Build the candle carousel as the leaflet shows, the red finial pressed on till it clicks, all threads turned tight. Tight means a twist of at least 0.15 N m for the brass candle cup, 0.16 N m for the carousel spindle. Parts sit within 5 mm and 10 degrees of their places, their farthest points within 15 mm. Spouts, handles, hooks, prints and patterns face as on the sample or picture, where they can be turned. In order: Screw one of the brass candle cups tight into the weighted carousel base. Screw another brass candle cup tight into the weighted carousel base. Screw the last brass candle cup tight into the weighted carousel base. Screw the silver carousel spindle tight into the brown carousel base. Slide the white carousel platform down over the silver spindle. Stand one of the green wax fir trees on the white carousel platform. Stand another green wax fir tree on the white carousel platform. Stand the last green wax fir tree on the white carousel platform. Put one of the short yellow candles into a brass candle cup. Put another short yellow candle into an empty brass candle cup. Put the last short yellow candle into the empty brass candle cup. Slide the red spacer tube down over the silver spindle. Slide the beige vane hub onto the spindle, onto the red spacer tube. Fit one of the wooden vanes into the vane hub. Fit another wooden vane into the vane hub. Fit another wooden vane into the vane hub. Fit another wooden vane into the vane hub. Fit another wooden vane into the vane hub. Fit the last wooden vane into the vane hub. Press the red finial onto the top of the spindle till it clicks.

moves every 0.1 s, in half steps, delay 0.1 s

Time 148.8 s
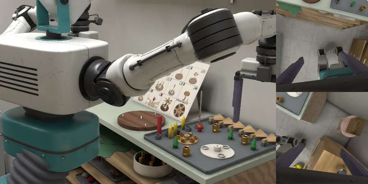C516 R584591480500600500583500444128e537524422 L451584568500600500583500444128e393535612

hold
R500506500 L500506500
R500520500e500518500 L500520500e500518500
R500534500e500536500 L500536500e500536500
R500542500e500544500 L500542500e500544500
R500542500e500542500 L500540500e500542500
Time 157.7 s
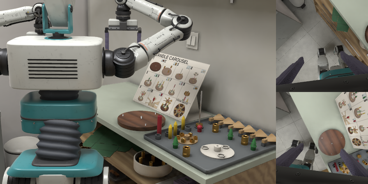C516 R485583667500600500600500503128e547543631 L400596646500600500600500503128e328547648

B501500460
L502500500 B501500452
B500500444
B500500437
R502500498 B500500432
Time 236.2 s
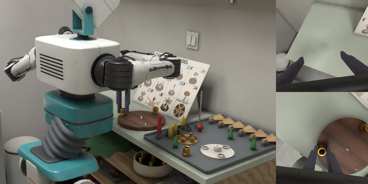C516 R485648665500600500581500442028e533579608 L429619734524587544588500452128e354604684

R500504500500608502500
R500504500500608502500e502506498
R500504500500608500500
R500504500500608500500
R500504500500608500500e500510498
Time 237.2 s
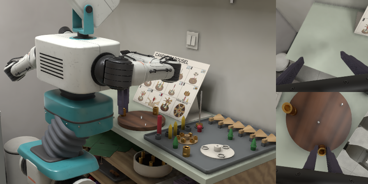C516 R485648665500600500445500417028e533582607 L429619734524587544588500452128e354603684

R500504500500500500510
hold
hold
hold
hold
hold
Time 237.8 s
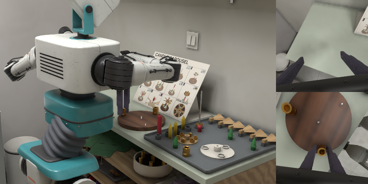C516 R485649665500600500445500417038e533582607 L429619734524587544588500452128e354603684

R500500500500474500500
R500500500500430500500e502490500
R500498500500400500500
R500498500500392500500
R500500500500392500500
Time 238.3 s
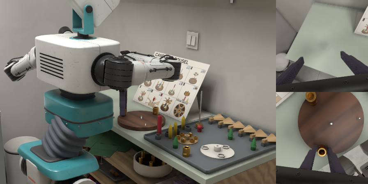C516 R485649665500600500508500400038e533581607 L429619734524587544588500452128e354603684

R500500500500392500500e500490502
R500500500500392500500
R500500500500392500500
R500498500500392500500
R500498500500392500500e500486502
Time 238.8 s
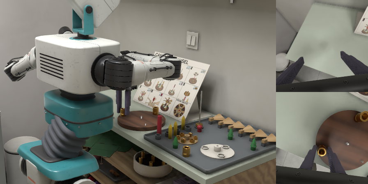C516 R485648665500600500590500456038e533579607 L429619734524587544588500452128e354603684

R500500500500392500500
R500500500500392498500
R500500500500392498500
R500500500500392500500
R500500500500392500500e500494500
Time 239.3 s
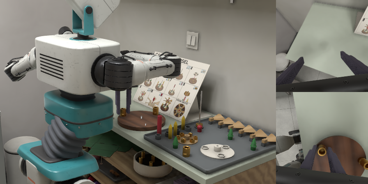C516 R485648665500600500583500555038e533578607 L429619734524587544588500452128e354604684

R500500500500392500500
R500500500500392500500
R500500500500392500500
R500500500500392498500e498494502
R500500500500392498500
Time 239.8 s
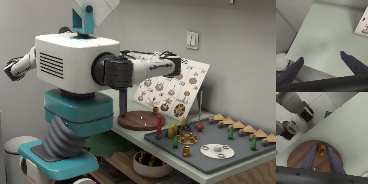C516 R485648665500600500505500600038e533577607 L429619734524587544588500452128e354603684

R500498500500392500500
R500500500500392502500e504494498
R500500500500392500500
R500500500500392500500
R500498500500392500500
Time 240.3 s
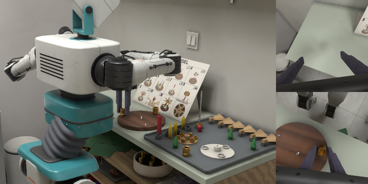C516 R485648665500600500411500546038e533576608 L429619734524587544588500452128e354604684

R500500500500392500500e500496500
R500500500500392500500
R500500500500392500500
R500500500500416500500
R500500500500460500500
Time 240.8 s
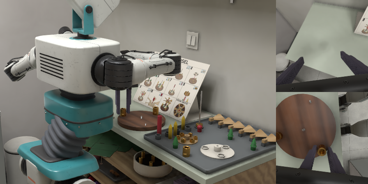C516 R485648665500600500411500454038e533576608 L429619734524587544588500452128e354603684

hold
hold
R500500500500500500497
hold
hold
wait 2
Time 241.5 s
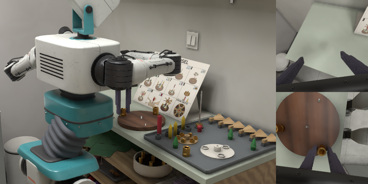C516 R485648665500600500414500449035e533576608 L429619734524587544588500452128e354603684

R500500500500502500497
hold
R500500500500500500497
hold
R500500500500500500497
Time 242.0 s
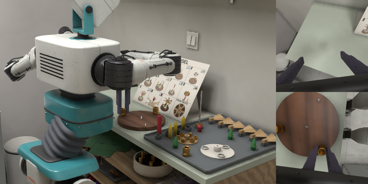C516 R485648665500600500413500450028e533576608 L429619734524587544588500452128e354603684

hold
hold
R500500500500524500500e498494502
R500500500500566500500
R500502500500594500500
R500502500500602500500e500500500
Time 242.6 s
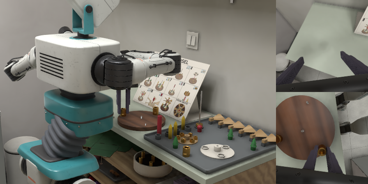C516 R485648665500600500400500491028e533575608 L429619734524587544588500452128e354603684

R500502500500602500500
R500502500500604500500
R500502500500604500500
R500502500500604500500e500500500
R500502500500604500500
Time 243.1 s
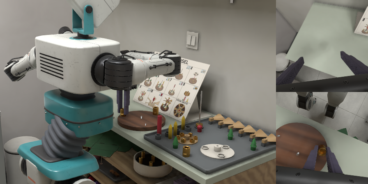C516 R485648665500600500430500571028e533576608 L429619734524587544588500452128e354603684

R500502500500604500500
R502502500500602500500
R502502500500602500500e500502500
R502502500500604500500
R502502500500604500500
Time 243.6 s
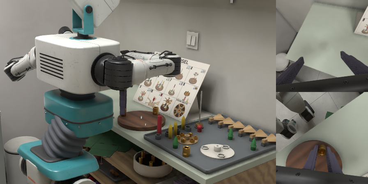C516 R485648665500600500531500595028e533577608 L428619734524587544588500452128e354603684

R502502500500604500500e500504500
R502502500500604500500
R500502498500604500500e500502500
R500502498500604500500
R500504498500602500500
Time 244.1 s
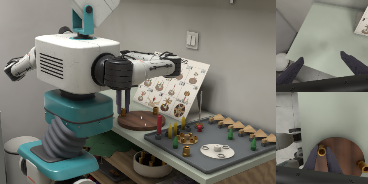C516 R485648665500600501597500525028e533578607 L429619734524587544588500452128e354603684

R500504498498602500500e500500500
R500504498498604500500
R500504498500604500500
R500504498500604502500
R500504498500604502500
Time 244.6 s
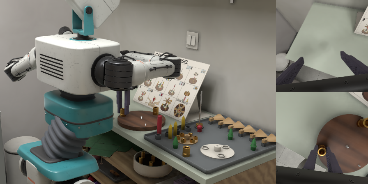C516 R485648665500600501581500441028e533578608 L429619734524587544588500452128e354604684

R500504500498602500500
R500504500498602500500e498504500
R500504500500604500500
R500502500500604500500
R500502500500580502500
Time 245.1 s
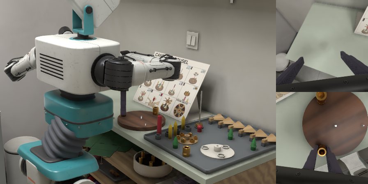C516 R485649665500600500485500401028e533581607 L429619734524587544588500452128e354604684

R500502500500538502500
R500500500500510500500
hold
hold
R500504500500522500491e500498500
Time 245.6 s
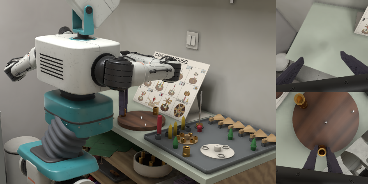C516 R485649665500600500468500405028e533582607 L429619734524587544588500452128e354604684

R500506500500542500500
R500506500500532500500
hold
hold
hold
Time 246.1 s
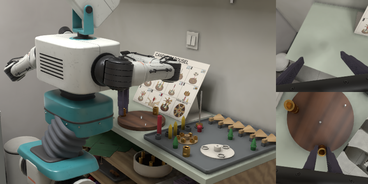C516 R485649665500600500450500413028e533582607 L429619734524587544588500452128e354603684

hold
R500504500500502500510
hold
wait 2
R500500500500478500500
R500498500500436500500
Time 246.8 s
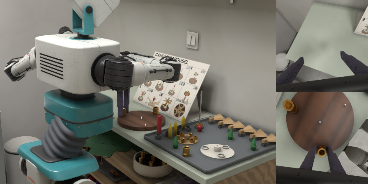C516 R485649665500600500452500413038e533582607 L429619734524587544588500452128e354603684

R500498500500406500500e502488500
R500498500500398500500
R500498500500398500500
R500498500500398500500
R500496500500398500500e502488500
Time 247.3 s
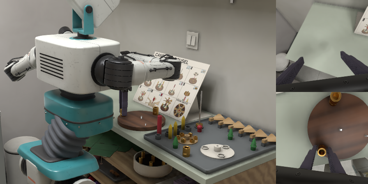C516 R485649665500600500538500407038e533580607 L429619734524587544588500452128e354603684

R500496500500398500500
R500498500500422500463
R498500500500462500500
hold
R500500500
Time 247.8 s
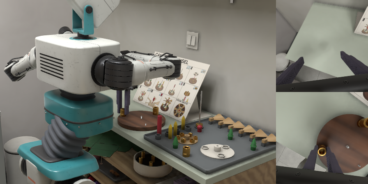C516 R485648665500600500586500450028e533579607 L429619734524587544588500452128e354603684

hold
hold
R500502500500508500500
R500504500500522500500
R500506500500524500500
hold
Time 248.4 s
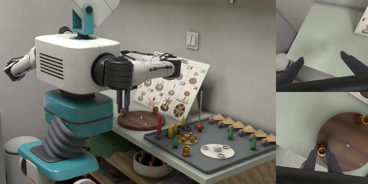C516 R485648665500600500581500441027e533579607 L429619734524587544588500452128e354603684

hold
R500506500500516500500
R500506500500528500500
R500506500500520500500
hold
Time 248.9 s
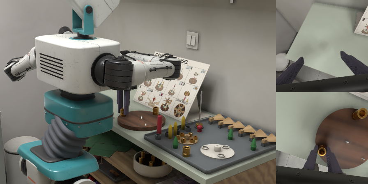C516 R485648665500600500573500432028e533580607 L429619734524587544588500452128e354603684

hold
R500506500500504500510
hold
hold
hold
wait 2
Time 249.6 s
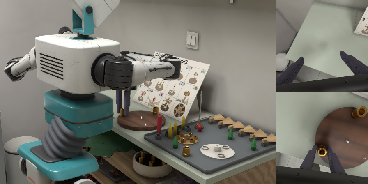C516 R485649665500600500572500431038e533580607 L429619734524587544588500452128e354604684

R500496500
R500486500
R500472500
R502460500e504470500
R502448498e506466498
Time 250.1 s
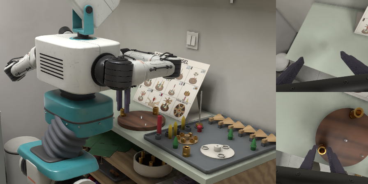C516 R485644665500600500572500430038e533576607 L429619734524587544588500452128e354604684

R505430490500492500500
R515418477498482500500
R529428456498466500500
R544450435500450500503
R553474421500440500500
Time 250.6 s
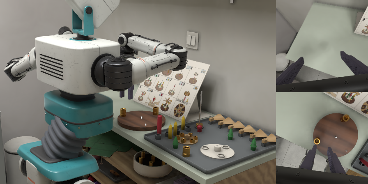C516 R491625656500600501587500451038e541568600 L428619734524587544588500452128e354604684

R555492415498434500500
R555502413498432500500e557508422
R557502412498432500500e553504415
R559502412498432498500
R557502414498432498500
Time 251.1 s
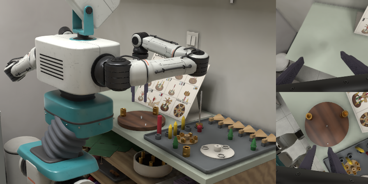C516 R505624634500600501600500506041e555569582 L429619734524587544588500452128e354604684

R557502414498432500500
R557502412498434500500
R557502412498434498500
R557502412498432498500
R557500414498432500500e499500382
